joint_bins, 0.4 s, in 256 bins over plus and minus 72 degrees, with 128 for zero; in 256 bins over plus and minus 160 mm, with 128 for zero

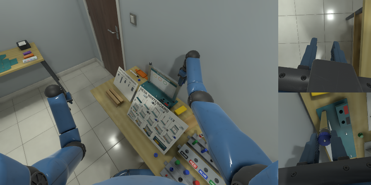R joints 9 56 43 0 -99 -41, 711 -318 275, 0 1 -100, -53 85 0, 27. L joints 28 20 96 -4 -94 -2, 554 488 240, 31 24 -92, 47 -88 -7, 32. Torso joints 749. Base. Head 0 52. Camera 105 0 918, 62 0 -78, 0 -100 0

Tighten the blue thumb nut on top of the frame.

128 129 125 128 129 213 48 128 128 128 128 128 128 88 128 128 128 128 128 128
